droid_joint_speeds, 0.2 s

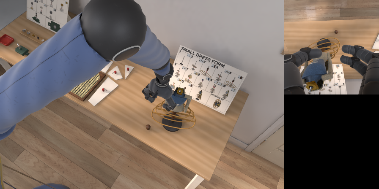R joints 13 130 -77 111 -24 21 56, 187 -896 1089, 2 1 -100, 83 56 2, 46, tips 0 -35 158, 15 34 160, -15 33 160. Torso joints 857. Base. Camera -327 -639 2087, 50 -17 -85, -32 -95 0

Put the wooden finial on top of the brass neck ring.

[0.01, -0.30, -0.06, 0.08, 0.04, -0.37, 0.07, 0.70, 0.000, 0.000, 0.000, 0.000, 0.000, 0.000, 0.000, 0.000, 0.000, 0.000, 0.000, 0.000, 0.00]
